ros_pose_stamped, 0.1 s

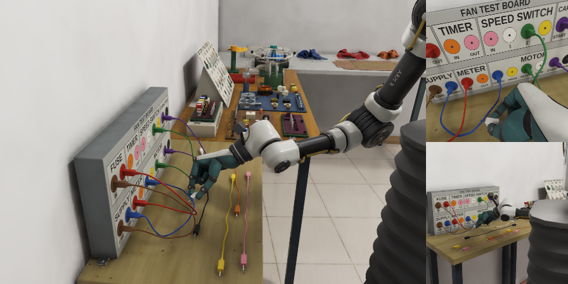R 493 -388 53, 61 35 -71, 51 -86 1, 1, tips 14 34 125, 16 56 126, 7 45 64, -10 42 57, -22 41 52. Base. Camera 752 303 532, -37 -83 -42, -91 41 0
pose: {position: {x: 0.4934, y: -0.3882, z: 0.0533}, orientation: {x: -0.890, y: -0.248, z: -0.369, w: 0.096}}
gripper: {position: 0.0012}
thumb: {thumb_x: 0.0145, thumb_y: 0.0343, thumb_z: 0.1250}
index: {index_x: 0.0159, index_y: 0.0563, index_z: 0.1264}
middle: {middle_x: 0.0066, middle_y: 0.0447, middle_z: 0.0643}
ring: {ring_x: -0.0098, ring_y: 0.0424, ring_z: 0.0572}
little: {little_x: -0.0218, little_y: 0.0415, little_z: 0.0521}
base: {forward: 0.0000, left: 0.0000, turn_left: 0.000}

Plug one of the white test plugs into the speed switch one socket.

pose: {position: {x: 0.4765, y: -0.3864, z: 0.0770}, orientation: {x: -0.909, y: -0.167, z: -0.378, w: 0.046}}
gripper: {position: 0.0000}
thumb: {thumb_x: 0.0165, thumb_y: 0.0487, thumb_z: 0.1210}
index: {index_x: 0.0186, index_y: 0.0418, index_z: 0.1214}
middle: {middle_x: 0.0066, middle_y: 0.0446, middle_z: 0.0642}
ring: {ring_x: -0.0099, ring_y: 0.0425, ring_z: 0.0571}
little: {little_x: -0.0215, little_y: 0.0415, little_z: 0.0520}
base: {forward: -0.0001, left: 0.0001, turn_left: 0.000}
